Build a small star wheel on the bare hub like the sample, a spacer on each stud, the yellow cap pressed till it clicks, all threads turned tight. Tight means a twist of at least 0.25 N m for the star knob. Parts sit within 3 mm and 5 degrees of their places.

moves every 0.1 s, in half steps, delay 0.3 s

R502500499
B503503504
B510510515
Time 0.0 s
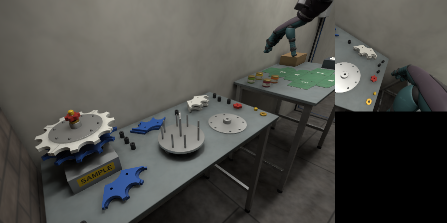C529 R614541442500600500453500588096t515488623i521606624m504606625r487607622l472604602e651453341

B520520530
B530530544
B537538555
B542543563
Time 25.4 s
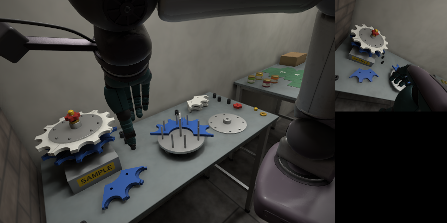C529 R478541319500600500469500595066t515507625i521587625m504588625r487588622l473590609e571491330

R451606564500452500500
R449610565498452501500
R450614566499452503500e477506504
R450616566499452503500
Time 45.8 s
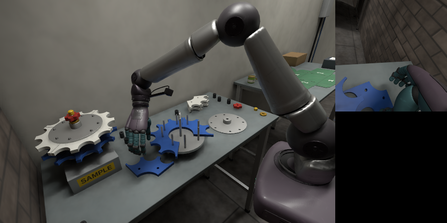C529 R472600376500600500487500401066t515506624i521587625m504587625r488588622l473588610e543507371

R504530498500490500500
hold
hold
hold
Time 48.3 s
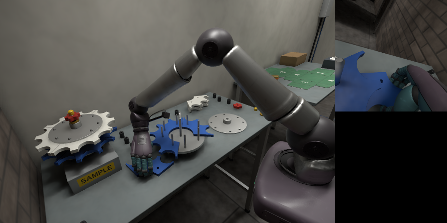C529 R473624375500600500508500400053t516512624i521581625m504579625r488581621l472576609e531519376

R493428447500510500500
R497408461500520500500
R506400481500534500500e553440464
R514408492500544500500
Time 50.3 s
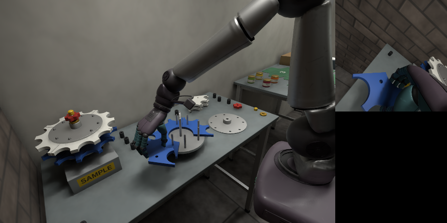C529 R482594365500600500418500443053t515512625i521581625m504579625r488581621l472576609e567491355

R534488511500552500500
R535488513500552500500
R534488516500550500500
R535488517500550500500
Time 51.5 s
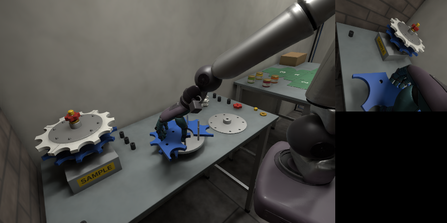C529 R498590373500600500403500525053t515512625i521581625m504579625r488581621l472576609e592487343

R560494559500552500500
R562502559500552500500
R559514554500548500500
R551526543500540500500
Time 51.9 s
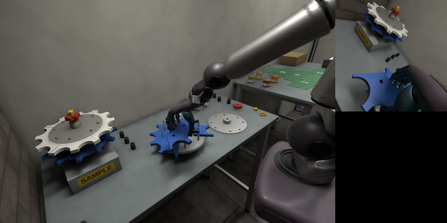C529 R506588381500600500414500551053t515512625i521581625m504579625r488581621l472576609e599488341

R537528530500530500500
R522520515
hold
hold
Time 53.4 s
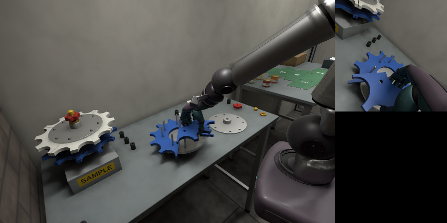C529 R517594390500600499434501575053t515512625i521581625m504579625r488581621l472576609e599488338

R502568499
R501566497
R501558497
R501542497
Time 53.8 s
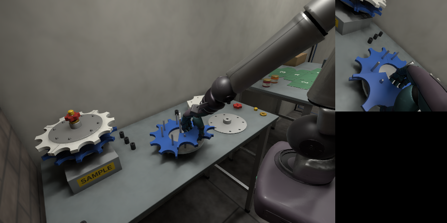C529 R517602390500600499434501575053t515512625i521581625m504579625r488581621l472576609e594487342

hold
hold
hold
hold
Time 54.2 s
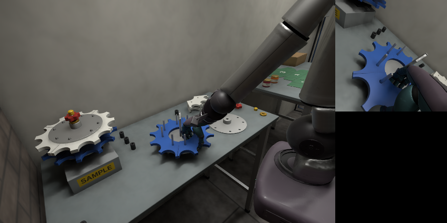C529 R517611390500600499434501575053t515512625i521581625m504579625r488581621l472576609e585487348

hold
Rt500519497i500488499m500495499r500497500
R503496501t500507500i500496500m500498500r500499500
Rt500499500i500501500m500501500r500501500l500501500
Rt500497500i500503500m500503500r500503500l500504500
Rt500495500i500505500m500505500r500505500l500506500
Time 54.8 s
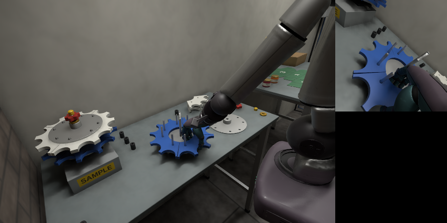C529 R517611390500600499434501575053t515512625i521581625m504579625r488582622l472576609e584488349

R503494501t500494500i500507500m500508500r500507500l500512500
R501476502t500496500i500503500m500506500r500504500
R501454502t500499500m500503500r500501500
R501432502t500501500
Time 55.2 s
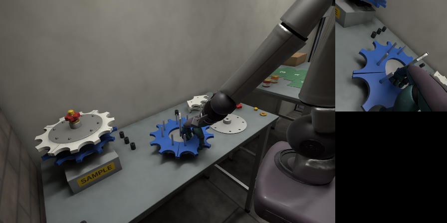C529 R517611390500600499434501575062t515508625i521586626m504583626r488586622l472581610e584488349

R502420499i500499500
R501414497
R501416497
R501424497e559508470
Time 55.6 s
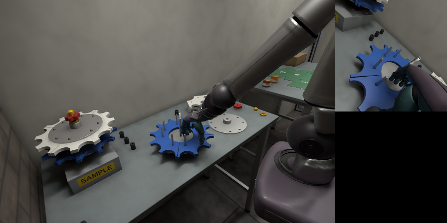C529 R517604391500600499434501575067t515506625i521588626m504588625r488588622l473588610e589487345

R501448497
hold
R502490499
hold
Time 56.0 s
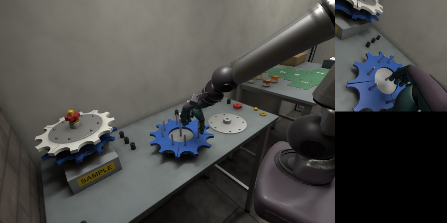C529 R517591390500600500434500575066t515506625i521587626m504588625r488588622l473588610e600488337

hold
hold
hold
hold
R501500502
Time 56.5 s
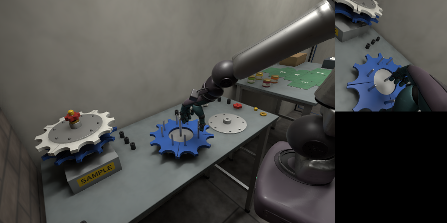C529 R517589390500600499434501575066t515506625i521587626m504588625r488588622l473588610e603488336

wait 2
R501500502i500501500
Rt500496500i501506501m501503500r500493499l500501500
Rt500489500i502509501m501509501r500472490l502483501
Rt500485499i502514499m502515500r502455467l506457488
Rt500486498i502509499m502515499r503462452l506452463
Ri501508498r502481461l503472453
Rl501493466
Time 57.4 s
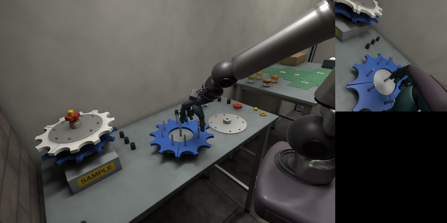C529 R517589390500600499434501575081t515499625i522595626m505593626r487569616l474578611e602488337

Rm500502500
Rr500500495l501500495
Rr500501496l500501497
Rr500501496l500501497
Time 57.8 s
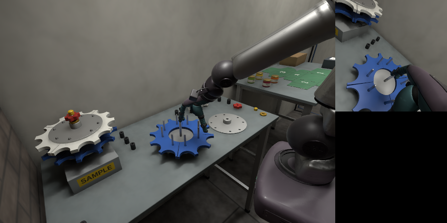C529 R517589390500600499434501575096t515488623i524605624m506606625r490540571l478539564e602488337

R500498500t500511501i500493501m500494500
R491488491500498500500t500517501i500484501m500488500l500500499
R476480481500494500500t500515501m500488500
R449486457500488500500t500513500i500488500m500488500
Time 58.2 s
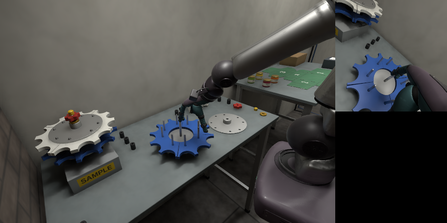C529 R517589390500600499434501575096t515488623i524605624m506607625r490540567l479540560e602488337

R421502436500484500500t500514500i500488500m500488500
R401516420500480500500t500514500i500488500m500488500
R393526413500478500500t500512500i500488500m500488500
R391528409500478500500t500509500i500489500m500488500
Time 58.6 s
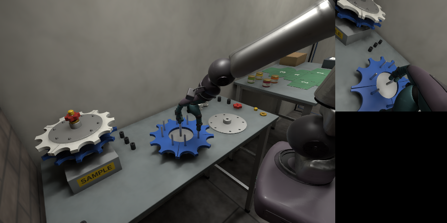C529 R512586386500600499431501573067t515507624i524587625m506591625r490540566l478539559e602488337

R391532409501478502500t500502500i500495500m500488500
R391532409499480503500t500502500i500496500m500495500
R392534411499480503500t500499500i500499500
R392534411498478501500t501506499i500496499m500499499r500500499
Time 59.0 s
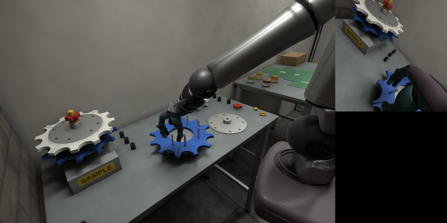C529 R495590373501600500423501564037t515521624i524572625m506576625r490540566l478539559e591487344

R392534411500478500500t500502500i500499500m500498500r501500500
R392534411501478502500t501506499i500497499m500496499r500500499
R395534412501480502500t500499500i500501500m500499500r500500501
R395534412499480503500
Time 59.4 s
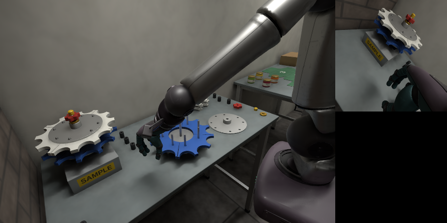C529 R477596358501600500416501555032t515524624i524569625m506572625r490540566l478539559e574489350

R395534412499480503500i500502501m500501501
R395534412499480503500m500500501
R395534412501480502500
R395532412500482500500
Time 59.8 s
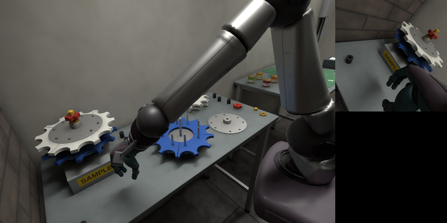C529 R460602344501600500411501545030t515524624i524569625m506570625r490540566l478539559e556495351

R396530414500482500500
R411526426498486501500
R429520441499490503500
R457512464499494503500
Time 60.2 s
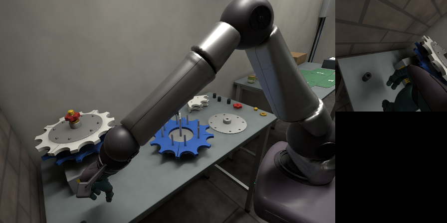C529 R442607330501600500406501535031t515524624i524570626m506570626r490540567l478539559e540504349

hold
R494500494
hold
hold
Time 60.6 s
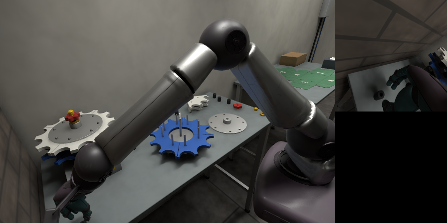C529 R431611321501600500404501530031t515524624i524570626m506570626r490540567l478539559e529513346

hold
hold
hold
R504496500
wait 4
R503516501e490512503
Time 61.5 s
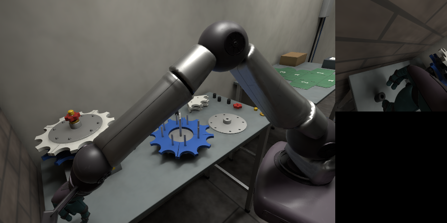C529 R431611320500600500404500529031t515524624i524570626m506570626r490540567l478539559e528513345

R502534499
R504550498
R504552498
R504540500
R503526501t500505501i500493500m500494500
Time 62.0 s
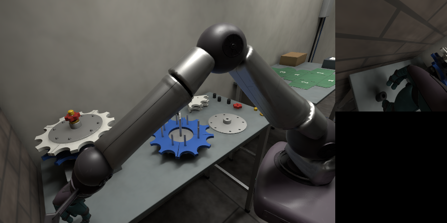C529 R431614320500600500404500529031t515524624i524570626m506570626r490540567l478539559e527514346

R503512501t500504501i500495500m500497500
R503502501t500506499i500496499m500497499r500500499
Rt500505500i500495500m500495500
Rt500505500i500495500m500495500
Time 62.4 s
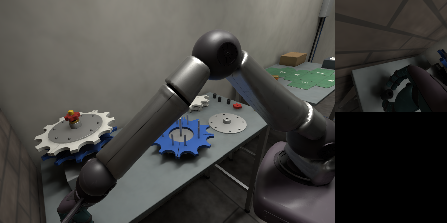C529 R431620320500600500404500529026t515526624i524567626m506567626r490540567l478539559e525517344

Rm500495500
Rt500503499i500498499m500499499
Rt501510497i499496498m500497498r500500498l501500499
Rt501516495i499493498m500494497r500500497l501500497
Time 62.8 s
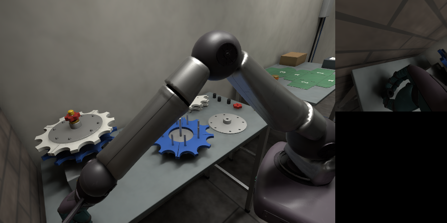C529 R431620320500600500404500529017t515530625i524562626m506563626r490540566l478539559e525517344

Rt501517494i499492497m500493497
Ri499491498m500491497r500500497l501500497
R503486501i498491497r500500497
R505464502500502500500t502515495l500500498
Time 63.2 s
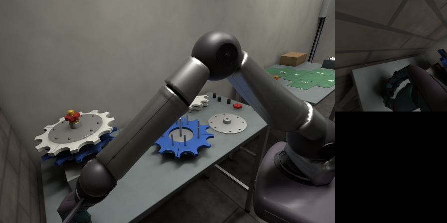C529 R431621320500600500404500529014t515532624i524561625m506562625r490540564l479539557e525517344

R518440513500506500500r500500497l500500498
R541420532500516500500
R564416554500524500500r500501497l500501498
R584422570500530500500
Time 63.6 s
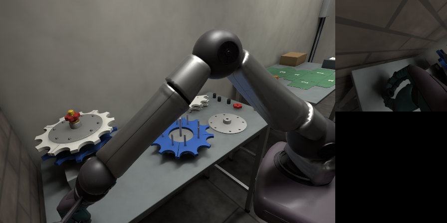C529 R431618320500600500405500530014t515532624i524561625m507562625r490540561l479540555e525517344

R594434581500532500500e587432516
R602446586502534499500r499501499l500501498e588438515
R605454591502536499500
R606462590502536499500
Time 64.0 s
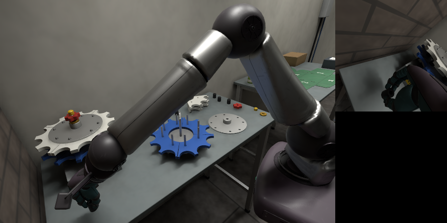C529 R440605328500600500409500541014t515532624i524561625m507562625r490541558l479540553e535507346

R609466591500536500500t503516495r500501499
R609470591499534498500
R610472592499534498500
R610474592499534498500
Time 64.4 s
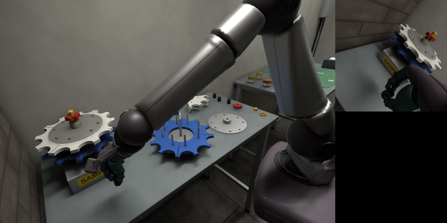C529 R456598342500600500419500558014t515532624i524561625m507562625r490541557l478541551e550497348

R610474592500536500500
R610474592502536499500
R610476592502534499500
R610478592502532499500
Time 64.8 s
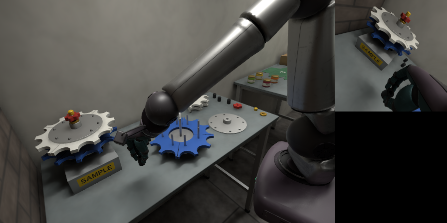C529 R474594357500600500431500573014t516532624i524561625m507562625r490542556l478541551e565491348

R609482591500532500500
R608486593500532500500
R599490585499528498500
R585496572499520498500
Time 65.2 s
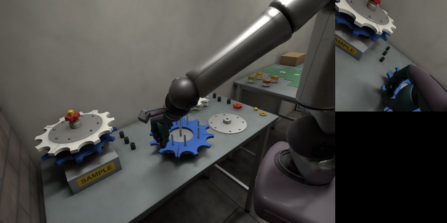C529 R491590372500600500446500584014t516532624i524561625m507562625r490542556l478541551e579488347

R562500550500514500500
hold
R516500512
hold
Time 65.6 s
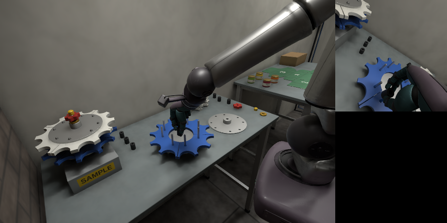C529 R506589385500600500459500591014t516532624i524561625m507562625r490542556l478541551e590487344

R503498501501500497500
hold
hold
hold
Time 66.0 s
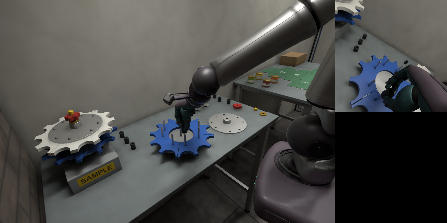C529 R508589387500600500461500592014t516532624i524561625m507562625r490542556l478541551e593487343

hold
hold
R501500502
Rt501516495r500501500
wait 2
R502508499499500503500
